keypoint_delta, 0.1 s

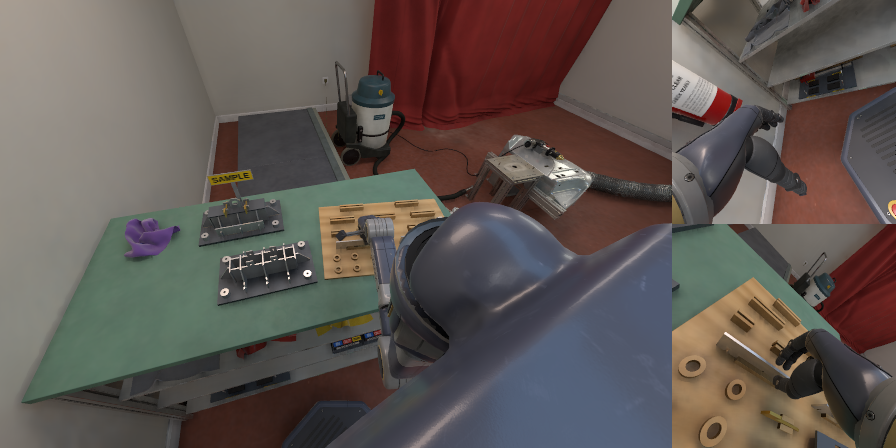R 104 687 549, 9 99 10, -12 -9 99, 15, tips 15 32 125, 23 62 125, 6 62 126, -10 40 66, -21 39 59. L -235 989 -227, 0 100 0, 70 0 -71, 96, tips 15 12 123, 21 -106 124, 4 -106 125, -13 -107 122, -28 -104 102. Base. Head -45 48. Camera 1605, 0 74 67, 100 0 0

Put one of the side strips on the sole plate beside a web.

R500507500500499499500499499t500500500i500500500m500500500r500500499l500500500 L500500500
